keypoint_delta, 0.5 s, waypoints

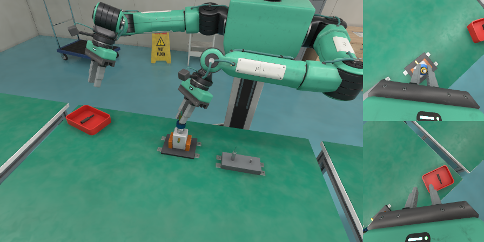R -280 371 652, -30 91 -29, -71 -1 71, 30. L 19 442 556, -41 88 -24, -51 0 86, 16. Camera 580, 3 63 77, 100 -4 0

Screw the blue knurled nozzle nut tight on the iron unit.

R500500499 L499500498489503525516503480
